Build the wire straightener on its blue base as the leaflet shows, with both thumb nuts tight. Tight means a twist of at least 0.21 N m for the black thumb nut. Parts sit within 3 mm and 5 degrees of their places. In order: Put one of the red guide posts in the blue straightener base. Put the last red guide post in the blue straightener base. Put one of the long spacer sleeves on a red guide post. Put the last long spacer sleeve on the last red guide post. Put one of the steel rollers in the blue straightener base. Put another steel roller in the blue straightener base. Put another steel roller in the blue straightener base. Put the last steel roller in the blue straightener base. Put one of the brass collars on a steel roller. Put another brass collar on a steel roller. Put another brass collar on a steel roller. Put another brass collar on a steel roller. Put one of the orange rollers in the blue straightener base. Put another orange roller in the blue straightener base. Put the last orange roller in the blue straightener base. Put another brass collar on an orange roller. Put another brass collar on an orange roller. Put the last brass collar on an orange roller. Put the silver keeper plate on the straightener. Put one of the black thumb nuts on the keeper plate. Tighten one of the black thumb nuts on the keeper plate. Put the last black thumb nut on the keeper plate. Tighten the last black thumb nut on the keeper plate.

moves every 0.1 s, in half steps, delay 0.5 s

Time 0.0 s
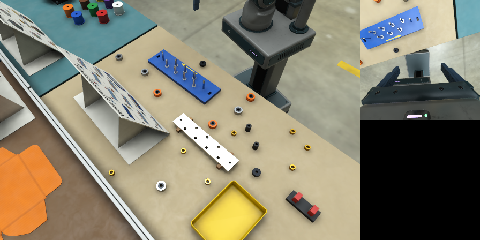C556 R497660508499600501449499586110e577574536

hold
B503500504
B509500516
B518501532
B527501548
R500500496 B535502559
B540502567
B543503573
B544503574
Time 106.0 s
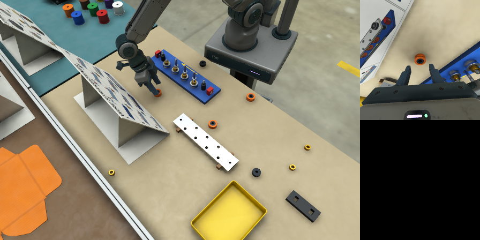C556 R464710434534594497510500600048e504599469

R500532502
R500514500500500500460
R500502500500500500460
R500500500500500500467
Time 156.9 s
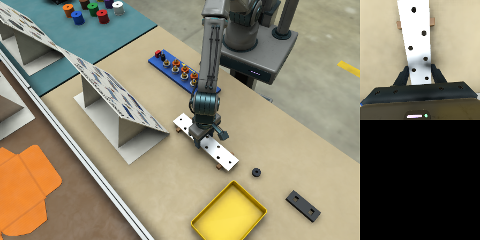C556 R509713374500600500427500432056e524603445

R454476621
R454482621
R456488621500498500500
R456492621
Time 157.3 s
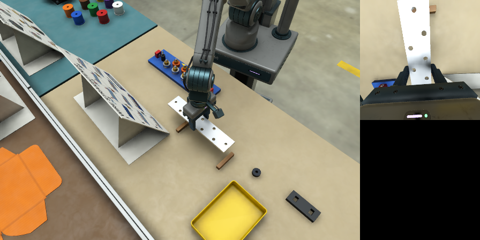C556 R504699387500600500427500432056e525592458

R454496621
R453504617502500500500
R458510609
R470518579
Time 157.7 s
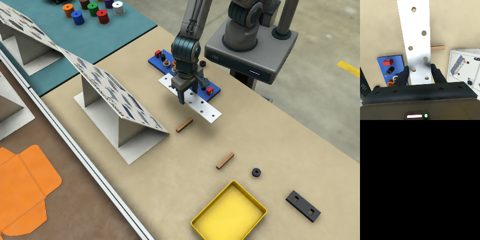C556 R494694412500600499427500431056e528583476

R482520546
R492516521
R497508508500498500500
R500502504
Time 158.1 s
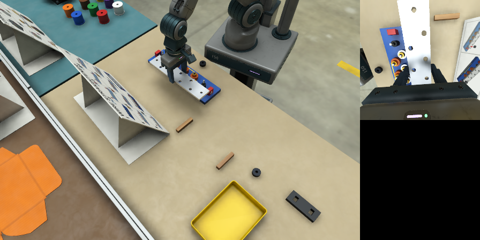C556 R484693437500600499428500430056e532579488

hold
R500498500
hold
R502498504
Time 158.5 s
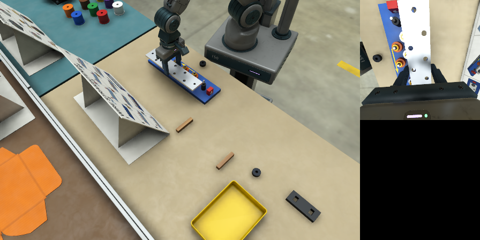C556 R480697449500600500428500430056e530579490

R520500518
R540502534500502502500
R546506544
R542510540
R524512524
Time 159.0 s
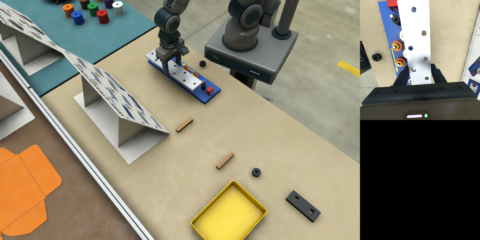C556 R480698450500600500429500430056e530579491

R509510507
R502512500
R500512500
R500508500
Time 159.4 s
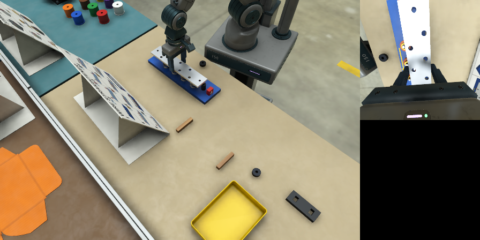C556 R486699456499600500428499430056e536577493

hold
hold
hold
R500512500
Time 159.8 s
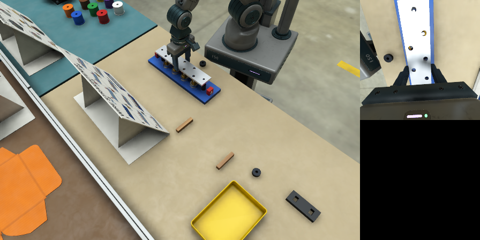C556 R490702459500600500428500430056e537576494

R500526500
R500522500
R500510502500500500514
R500502502500500500505
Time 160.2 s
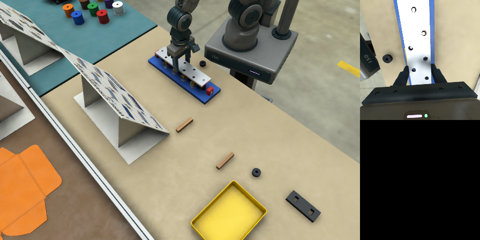C556 R490703459500600500428500430056e536577493

R500498500
R500478500
R502456502498498498483
R515448509493482493500
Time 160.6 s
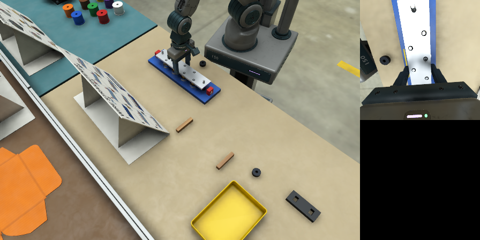C556 R490707459500600500429500430057e532578492

R530452515489464487500
R547470530486446479500
R558488537483432472500
R564506542485426465500
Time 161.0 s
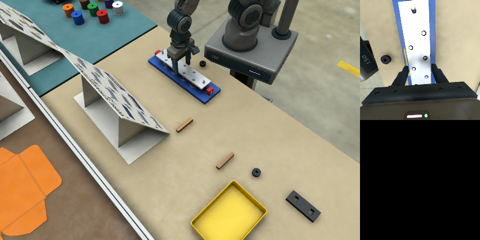C556 R490704459500600500429500430055e533577492

R565518544489428465500
R561540544495434468500
R552560539497444474500
R533562525500464484500
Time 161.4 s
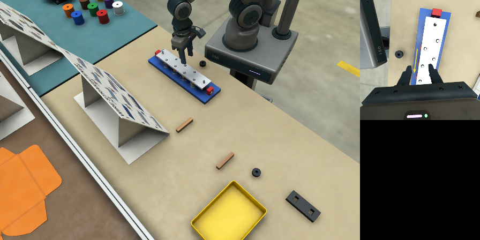C556 R497696463512599494452500412044e543575498

R515552513501486492500
R502530504
R500510500500500500500
hold
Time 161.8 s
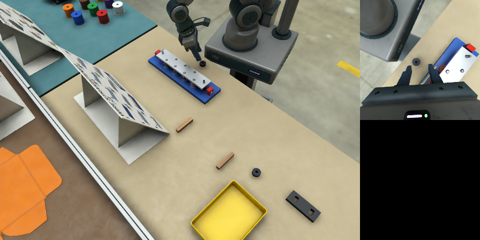C556 R510702473537593500500500400044e537576498

hold
R504506500
R508514501
R508522499
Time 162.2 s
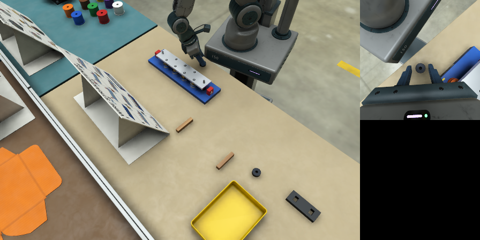C556 R513711475543590505511500401044e524580495

R502526500
R500518500
R500508500500500500460
R500502500500500502460
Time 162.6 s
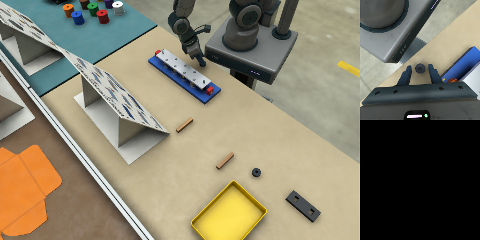C556 R513712475542590505511500401044e523580495

R498502500500500502460
R500500500500500500490
R500496500500500500490
R500474498500500500490
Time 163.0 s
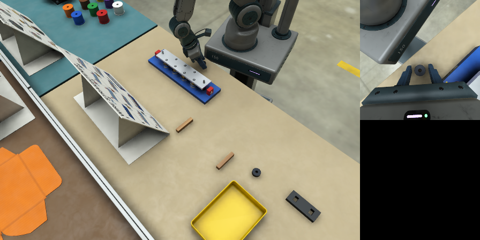C556 R514716475542590505511500401044e519582494

R499446492500502500500
R499418468500506500500
R498406438500510500500
R497418406500514498500
R495440386500518498500
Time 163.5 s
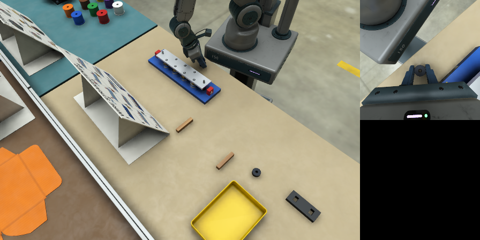C556 R514716475542591505511500401029e519582494

R492468374500520498500
R494490376500520498500
R497512410498514498500
R499524450498508500500
